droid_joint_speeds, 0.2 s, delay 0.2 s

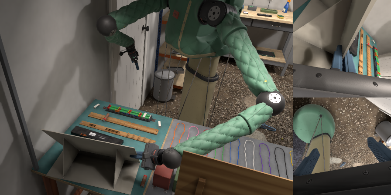R joints 83 -17 146 138 -50 -50 -121, 226 -394 86, -29 0 -96, -19 -98 6, 110. L joints 19 63 -39 86 137 -44 -57, 746 484 137, 44 -79 -43, -61 -62 50, 3. Torso joints 918. Base. Camera 1153 1152 1004, -47 -68 -57, -84 53 6

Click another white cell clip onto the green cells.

[-0.01, 0.00, 0.00, 0.00, 0.01, 0.00, 0.00, 0.00, 0.11, -0.03, -0.11, -0.06, 0.03, -0.12, -0.10, 1.00, 0.003, 0.000, 0.000, 0.00]
